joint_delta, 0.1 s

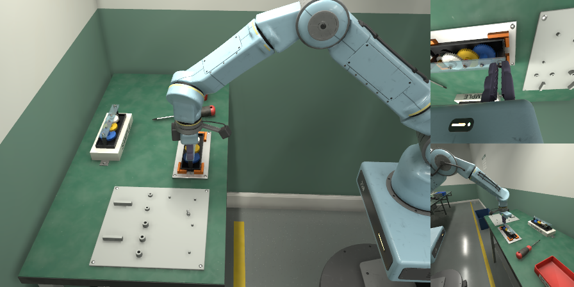R joints 11 47 9 84 -24 58 -22, 652 -57 63, 1 0 -100, -12 99 0, 8. Torso joints 439. Base. Camera 555 698 741, 3 -76 -65, -100 -4 0

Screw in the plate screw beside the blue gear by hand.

R458503428491572506734492
